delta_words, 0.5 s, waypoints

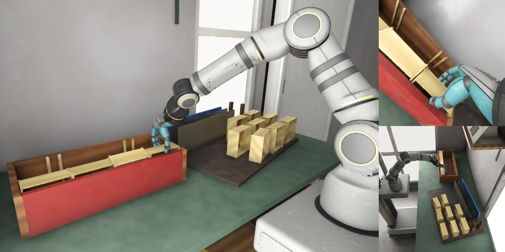R -81 304 740, 1 100 2, -63 -1 78, 39, tips 12 14 104, 20 65 105, 6 65 105. Base. Camera 428, 1 30 95, 100 -2 0

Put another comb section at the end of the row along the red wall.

R up 19 away 1 tipaway 0 open 10t500494500i500505500m500506500
